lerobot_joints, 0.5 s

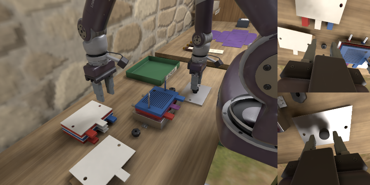R joints 16 27 46 112 1 -4 -18, 294 -256 878, -1 0 -100, 1 -100 0, 50. L joints -7 33 27 80 0 39 7, 500 139 990, 0 0 -100, 0 -100 0, 41. Torso joints 796. Base. Camera 109 478 1324, 49 -67 -56, -83 -55 -6
{"right_j1.pos": 16.0, "right_j2.pos": 26.7, "right_j3.pos": 46.1, "right_j4.pos": 112.1, "right_j5.pos": 1.2, "right_j6.pos": -4.4, "right_j7.pos": -17.6, "right_grip.pos": 53, "left_j1.pos": -6.5, "left_j2.pos": 32.9, "left_j3.pos": 27.2, "left_j4.pos": 80.3, "left_j5.pos": 0.0, "left_j6.pos": 39.3, "left_j7.pos": 6.5, "left_grip.pos": 44, "t1.pos": 795.9, "forward.pos": 0.0, "left.pos": 0.0, "turn_left.pos": 0.0}

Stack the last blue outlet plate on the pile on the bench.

{"right_j1.pos": 16.0, "right_j2.pos": 26.7, "right_j3.pos": 46.1, "right_j4.pos": 112.1, "right_j5.pos": 1.3, "right_j6.pos": -4.4, "right_j7.pos": -17.7, "right_grip.pos": 53, "left_j1.pos": -22.1, "left_j2.pos": 24.0, "left_j3.pos": 31.5, "left_j4.pos": 90.8, "left_j5.pos": 0.4, "left_j6.pos": 33.9, "left_j7.pos": 21.8, "left_grip.pos": 44, "t1.pos": 795.9, "forward.pos": 0.1, "left.pos": 0.0, "turn_left.pos": 0.0}
